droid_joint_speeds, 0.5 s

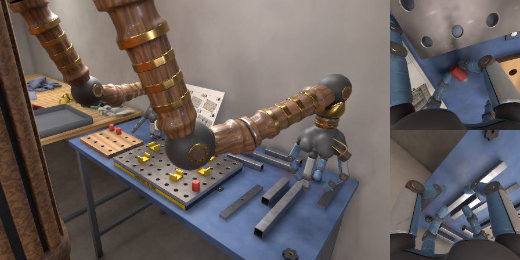R joints 36 13 -11 95 3 -108 -114, 574 -488 1005, 0 0 -100, 0 100 0, 59, tips 0 -40 179, 39 0 179, 0 40 179, -40 0 179. L joints -12 18 30 72 -8 -87 12, 649 331 868, 0 -1 -100, -88 -47 1, 24, tips 0 24 178, 139 0 163, 0 -19 178, -144 0 159. Torso joints 652. Base. Camera -163 -663 1454, 69 61 -39, 67 -74 1

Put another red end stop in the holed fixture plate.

[0.00, 0.00, 0.00, 0.00, 0.00, 0.00, 0.00, 0.69, 0.000, 0.000, 0.000, 0.000, 0.000, 0.000, 0.000, 0.000, 0.000, 0.000, 0.000, 0.000, -0.01, -0.01, 0.00, 0.06, 0.01, -0.05, 0.00, 0.95, 0.000, 0.000, 0.000, -0.014, 0.000, 0.010, 0.000, 0.000, 0.000, 0.024, 0.000, 0.015, 0.000, 0.000, 0.000, 0.000]
